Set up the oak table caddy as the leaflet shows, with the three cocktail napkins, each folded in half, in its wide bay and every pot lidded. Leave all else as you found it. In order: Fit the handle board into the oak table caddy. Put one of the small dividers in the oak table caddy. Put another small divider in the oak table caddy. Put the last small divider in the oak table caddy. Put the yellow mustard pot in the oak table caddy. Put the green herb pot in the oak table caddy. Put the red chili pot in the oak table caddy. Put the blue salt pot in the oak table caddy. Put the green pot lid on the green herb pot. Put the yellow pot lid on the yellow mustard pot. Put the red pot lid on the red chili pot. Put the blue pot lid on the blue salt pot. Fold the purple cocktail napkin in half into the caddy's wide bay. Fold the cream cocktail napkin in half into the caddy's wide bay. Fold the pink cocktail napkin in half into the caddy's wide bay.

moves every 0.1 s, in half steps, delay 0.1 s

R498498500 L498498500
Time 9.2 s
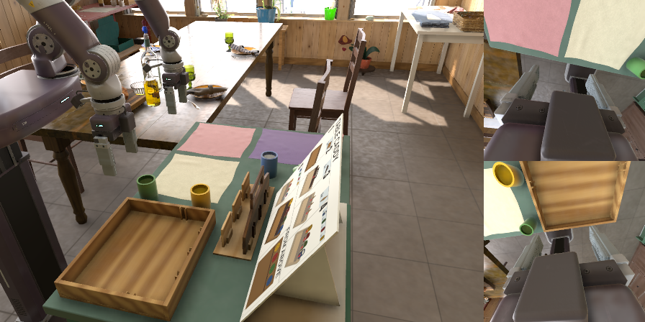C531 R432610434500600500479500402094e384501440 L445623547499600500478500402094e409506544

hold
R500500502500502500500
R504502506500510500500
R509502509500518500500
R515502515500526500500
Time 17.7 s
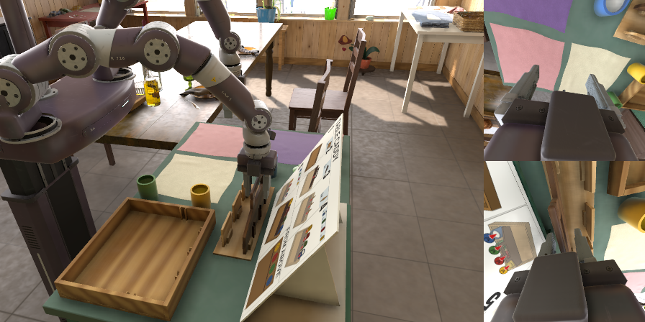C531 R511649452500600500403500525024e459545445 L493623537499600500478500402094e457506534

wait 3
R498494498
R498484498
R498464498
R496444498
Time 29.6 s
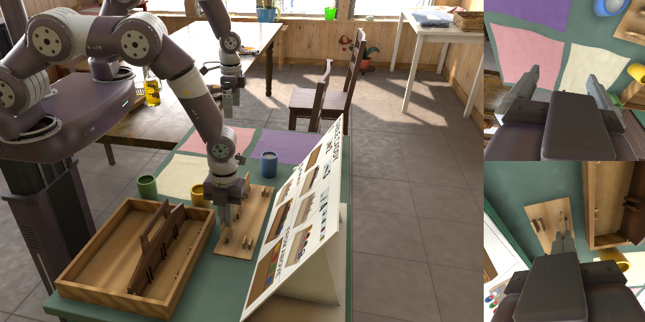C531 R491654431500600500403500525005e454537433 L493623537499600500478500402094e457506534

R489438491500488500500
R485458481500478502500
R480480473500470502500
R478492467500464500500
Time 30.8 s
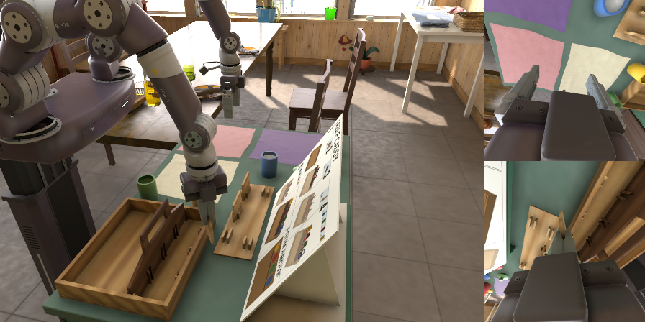C531 R480641416501600500407501463005e445523422 L493623537499600500478500402094e457506534

R478496467498464500500
R478496467498462500500
R476496467500462500500
R476496467500462500500
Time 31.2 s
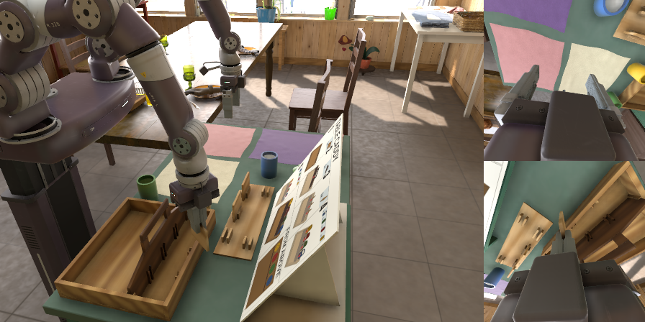C531 R476640409500600500421500439005e443521418 L493623537499600500478500402094e457506534

R476498467500462500500
R476498467498462500500
R476496467498462500500
R476496467500462500500
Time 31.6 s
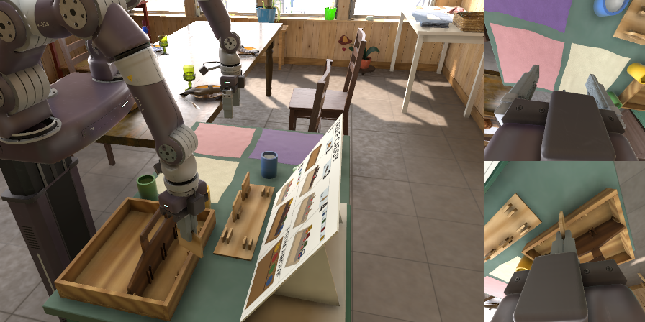C531 R471640402500600500441500419005e440520413 L493623537499600500478500402094e457506534

R476496467500464500500
R472500470500464500500
R466504476498468500500
R459510489498478500500
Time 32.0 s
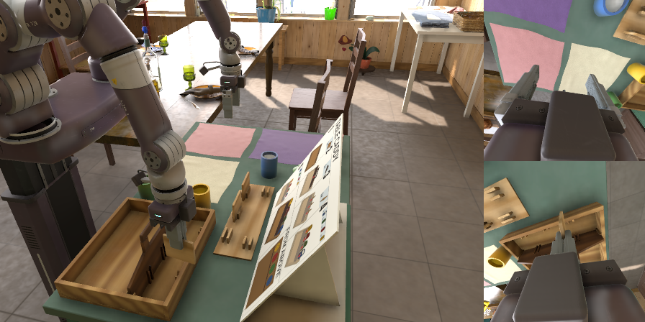C531 R466640394501600500467501405005e437520408 L493623537499600500478500402094e457506534

R454516499500488502500
R464514504500494502500
R478508505
hold
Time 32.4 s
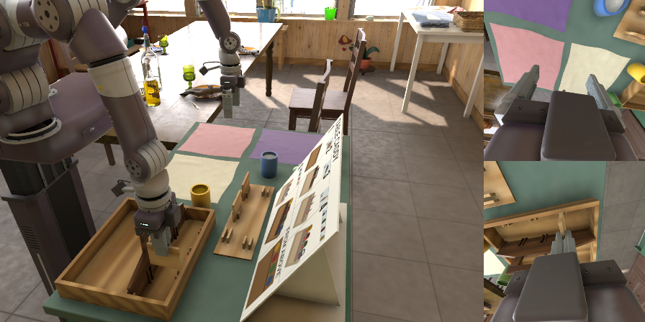C531 R458643394500600500476500403005e435520406 L493623537499600500478500402094e457506534

hold
hold
R498500500
hold
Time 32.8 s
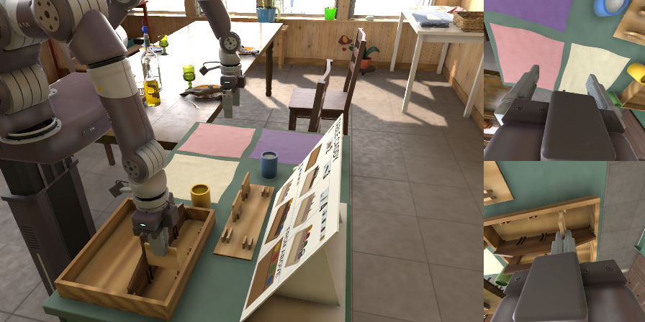C531 R458643394500600500476500403005e435520406 L493623537499600500478500402094e457506534

R496504500
R494506500
R492510501
R494510500
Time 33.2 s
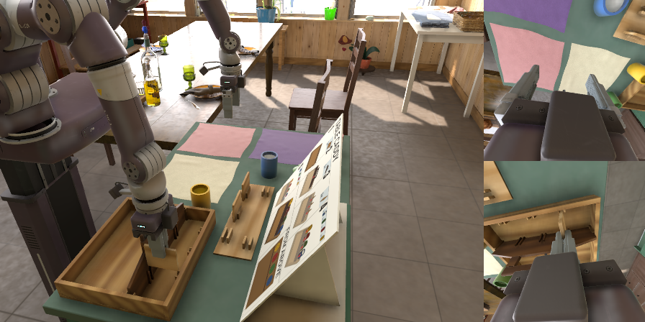C531 R457644394500600500476500403005e435521406 L493623537499600500478500402094e457506534

R496510500
R498510500
R498510500
R498510500
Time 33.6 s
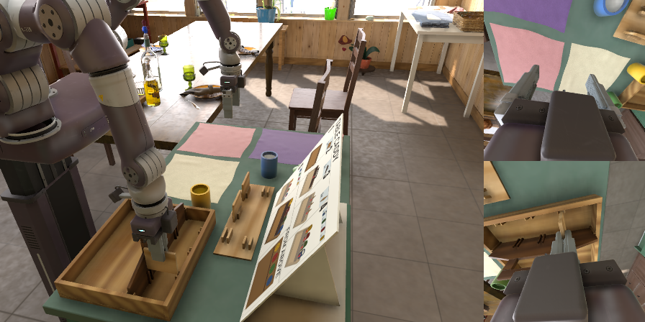C531 R457647394500600500476500403005e436523405 L493623537499600500478500402094e457506534

R498510500
R498510500
R498510500500500498500
R498510500
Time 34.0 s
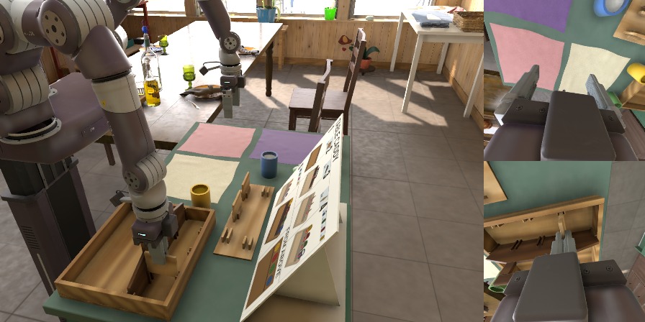C531 R457649394500600500476500403005e437525405 L493623537499600500478500402094e457506534

R498510500
R498510500
R498510500
R498508500
